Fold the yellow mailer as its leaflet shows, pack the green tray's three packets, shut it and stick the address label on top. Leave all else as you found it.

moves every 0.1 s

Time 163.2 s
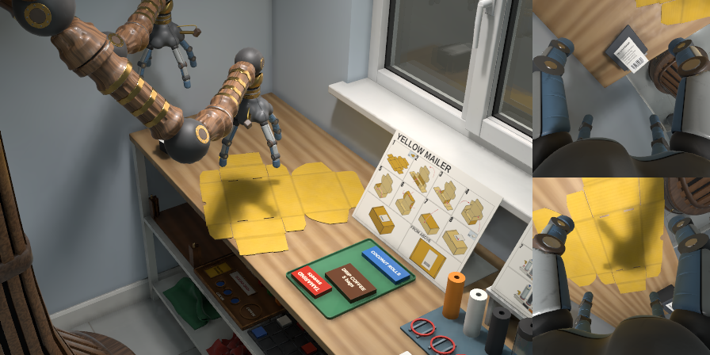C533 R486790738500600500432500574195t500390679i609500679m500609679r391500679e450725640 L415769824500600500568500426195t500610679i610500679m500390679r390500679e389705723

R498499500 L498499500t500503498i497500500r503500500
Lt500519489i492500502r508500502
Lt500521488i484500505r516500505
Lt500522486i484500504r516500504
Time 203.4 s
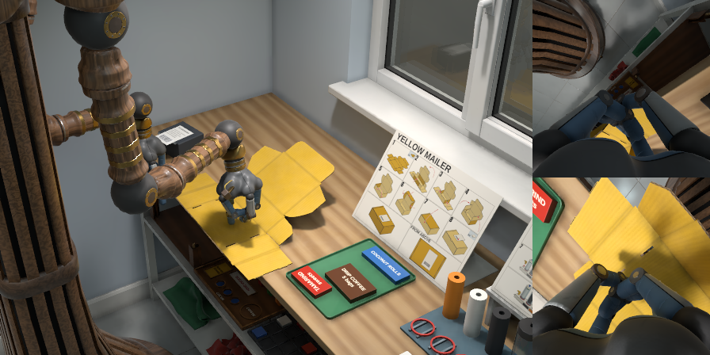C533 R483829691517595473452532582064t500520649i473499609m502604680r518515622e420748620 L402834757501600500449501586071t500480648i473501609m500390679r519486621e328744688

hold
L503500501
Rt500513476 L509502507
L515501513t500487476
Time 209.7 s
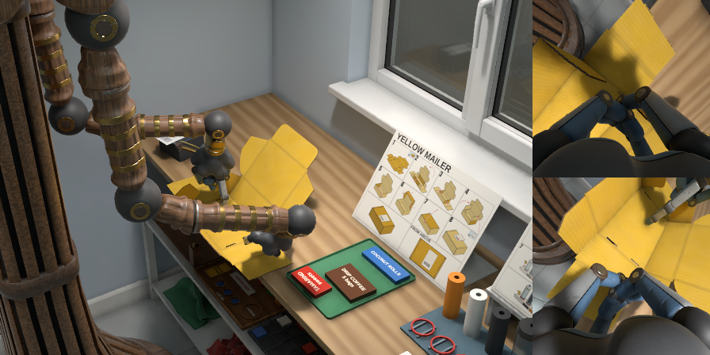C533 R488830677457569558583503556072t500520649i473499608m499611678r519514620e422749612 L452829742485595528452469582065t500480647i473501608m502395680r521486619e360748714

R501510486500478473500
R505508488498477475500t500513476 Lr505506495
R508506489497476476500
R511502491495474477500
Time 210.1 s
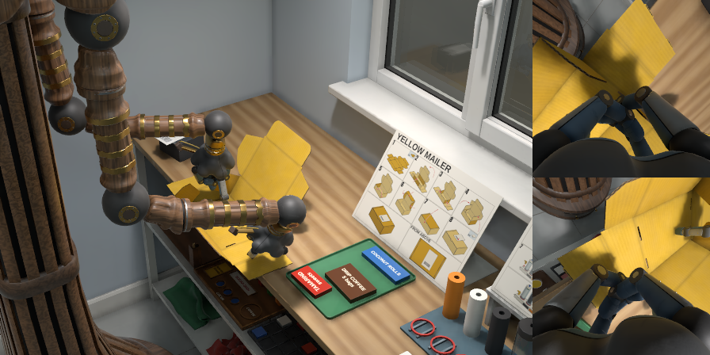C533 R490835671469584545555477580072t500520648i473499608m499611678r519514620e416749610 L452829742485595527452469582065t500480648i473501608m502395680r521486619e360748714

R513498494493473478500
R514494497491473479500t500513476
R515491501490472481500
R515488506488472483500
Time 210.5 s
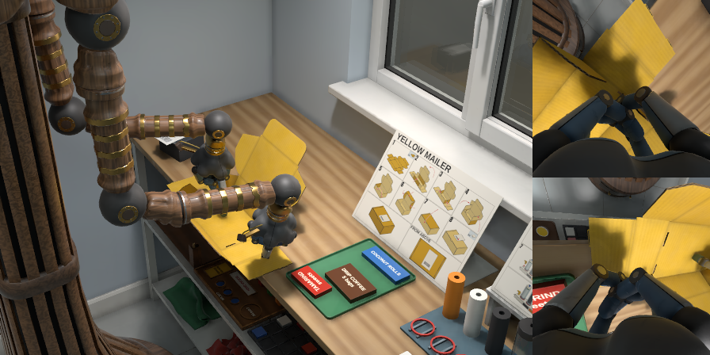C533 R497833668483595525510476597070t500520648i473499608m498610679r519514620e415749610 L452829742485595528452469582065t500480648i473501608m502395680r521486618e360748714

R515486510486472484500
R507487518486478487500t500513476
R497489525487487489500 Lr505506495
R486499528491499493500t500513476
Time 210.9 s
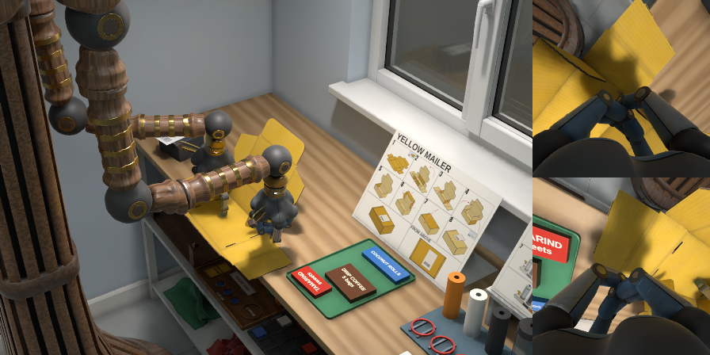C533 R501828674498600503476497597067t500520648i473499608m499607680r519514620e418749613 L452829743485595527452469582065t500480648i473501608m502395680r521486618e360748714

R478511529496512498500
R480516525499517500500t500513476r505494495
R488515518500514499500
R498505505501504500500
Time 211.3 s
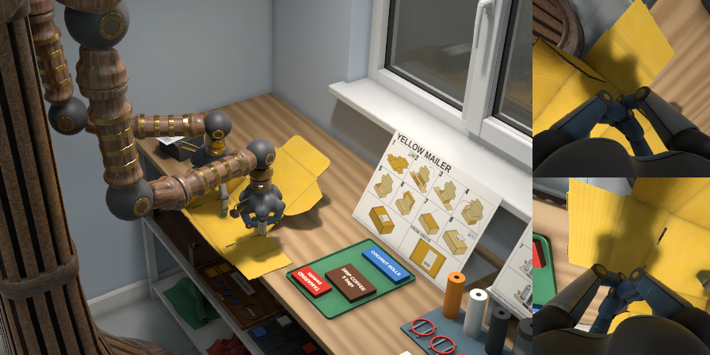C533 R494833685501600500496500600068t500520648i473499608m501608680r520514619e418749615 L452829743485595528452469582065t500480647i473501608m502395680r521486618e360748714

R506491491500492500500
R518482477500483500500t500513476
R528483466500478500500
R525490458500479500500
